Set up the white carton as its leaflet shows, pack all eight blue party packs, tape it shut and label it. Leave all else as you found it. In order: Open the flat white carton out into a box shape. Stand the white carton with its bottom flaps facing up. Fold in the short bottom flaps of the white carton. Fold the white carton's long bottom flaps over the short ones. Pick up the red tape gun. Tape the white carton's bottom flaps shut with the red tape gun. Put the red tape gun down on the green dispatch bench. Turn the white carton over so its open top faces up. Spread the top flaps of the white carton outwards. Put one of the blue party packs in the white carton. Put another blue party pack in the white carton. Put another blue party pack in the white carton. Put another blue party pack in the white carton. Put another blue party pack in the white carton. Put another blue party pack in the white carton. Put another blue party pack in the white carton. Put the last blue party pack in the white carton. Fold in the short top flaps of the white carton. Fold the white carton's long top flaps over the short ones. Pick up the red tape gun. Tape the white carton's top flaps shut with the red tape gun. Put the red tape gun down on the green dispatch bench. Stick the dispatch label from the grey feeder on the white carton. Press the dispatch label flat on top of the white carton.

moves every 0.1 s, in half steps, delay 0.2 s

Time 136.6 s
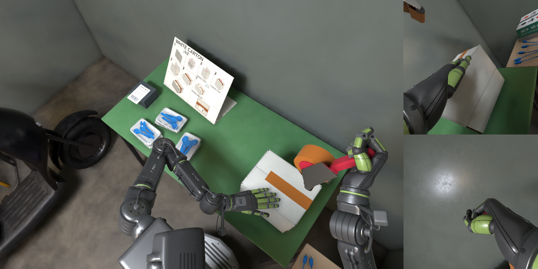C562 R579643326466469589594497535000t536565602i521542564m505541564r490536561l477534559e588714225 L533782311539592504409539489030t556396574i527356597m504346602r482355597l460377585e442754364

Rm501501495 Li501504504r501503504l500500499
Li501505506
Li501506507m501505506r501505506l500502502
Li501505506m500506507r500505506l500502502
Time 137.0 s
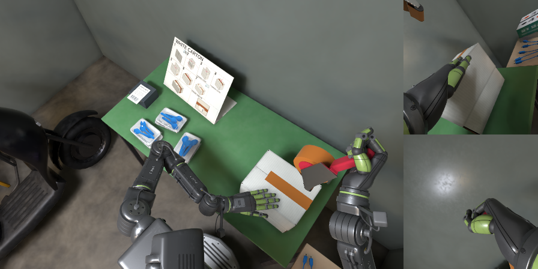C562 R578643326466469589594497535000t536565602i521542564m505541564r490536561l478535559e588714225 L533785311542590506410543490034t556396574i526352592m504342596r482351593l460375583e439756364

R494498503 L497516498i500505506m500507508r500506507
R482502519498500499500 L497516498497500510500i500506507m500507508r500506507l500502502
R467508541e496496535 Lr501507508l500501501
R450516566498500496500m500502496 Li501506507m501507508l501502501
